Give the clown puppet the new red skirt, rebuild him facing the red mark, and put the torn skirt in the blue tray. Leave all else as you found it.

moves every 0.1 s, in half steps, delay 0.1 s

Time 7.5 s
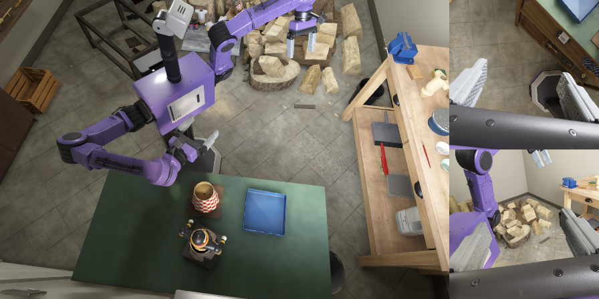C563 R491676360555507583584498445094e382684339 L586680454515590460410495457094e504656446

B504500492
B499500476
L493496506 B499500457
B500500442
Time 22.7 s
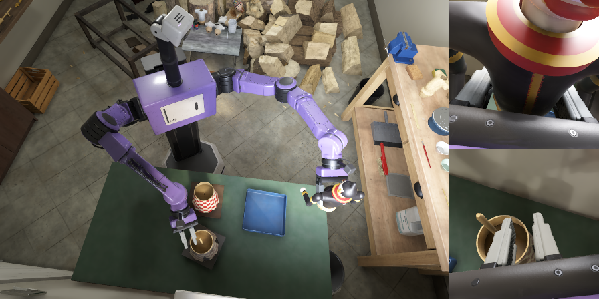C563 R476749273524564427408491461026e403671354 L603712306505553415400500494072e572704429

hold
hold
R496498501 L496496501
hold
hold
L499496502
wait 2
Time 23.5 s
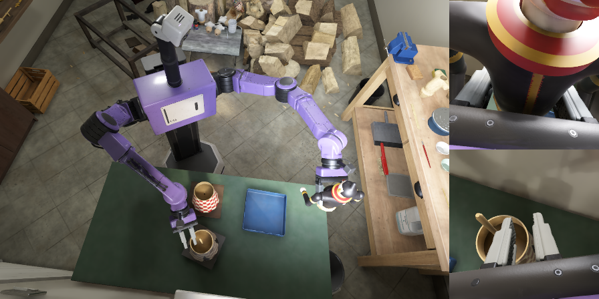C563 R476749273524564427408491461026e403671354 L602711306505553415400500494072e572704429

R502518493
R505538486
R509562479500498500500
R509572479
R506572484
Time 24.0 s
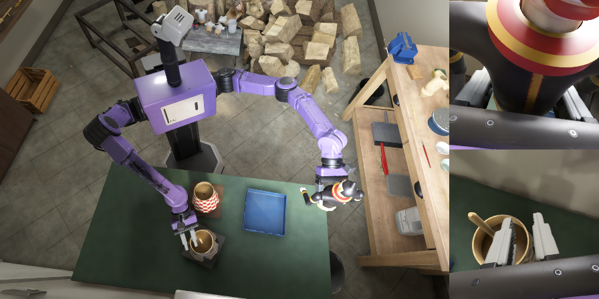C563 R477754271524564427408491461026e405674352 L602711306505553415400500494072e572704429

R502562493
R500546498
R499532502
R499520502
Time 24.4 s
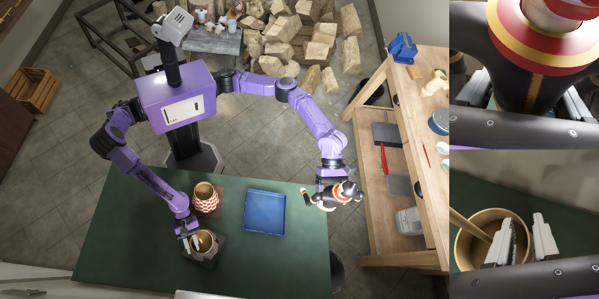C563 R478765269525564427409491461026e408680347 L602711306505553415400500494072e572704429

hold
hold
hold
R498498500500500500474
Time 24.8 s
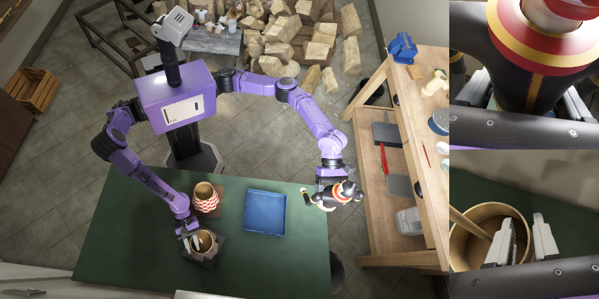C563 R478768269525564427409491461026e409682346 L602711306505553415400500494072e572704429

hold
hold
hold
hold
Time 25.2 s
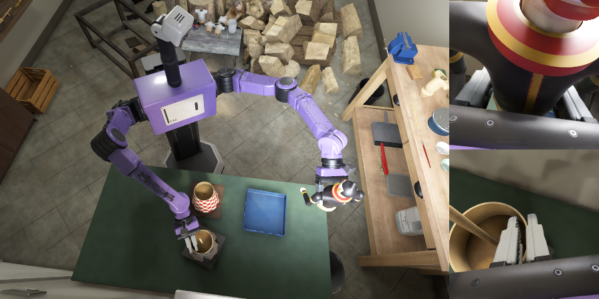C563 R478768269525564427409491460012e408682346 L602711306505553415400500494072e572704429

hold
R500478500
R499452502e499472519
R499420502
R499400502
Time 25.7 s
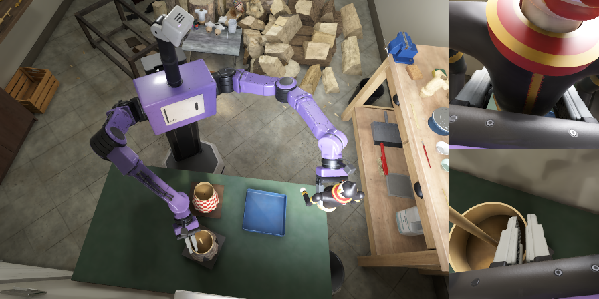C563 R478762269525564427409491460012e408678349 L602711306505553416400500494072e572704429

R499388502
R500384500
R498380500
R500378500
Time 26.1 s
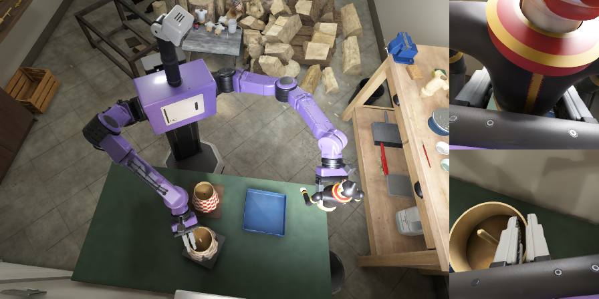C563 R478746269525564427409491461012e404673353 L602711306505553415400500494072e572704429

R500370500
R500364502
R505360505500498500500
R517362510500496500500
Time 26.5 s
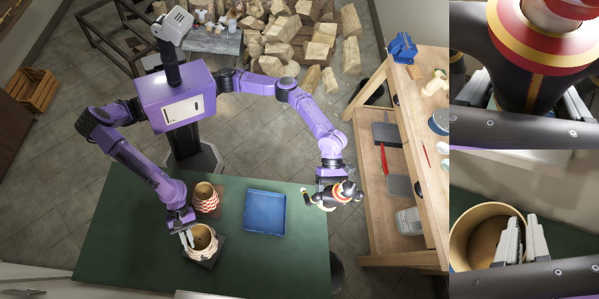C563 R478724269525564427409491461012e399668357 L602711306505553415400500494072e572704429

R538370519500492500500
R561382530500486500500
R589406544498480500500
R608430553498476500500e556500511
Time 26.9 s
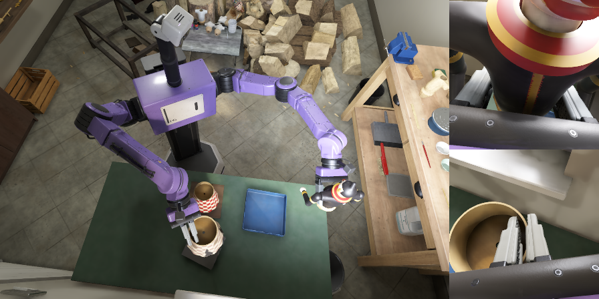C563 R486701273530564429412491454012e401666360 L602711306505553415400500494072e572704429

R622460560500472500500e565506506
R627480563500470500500
R630496564500470498500
R630506566500470498500
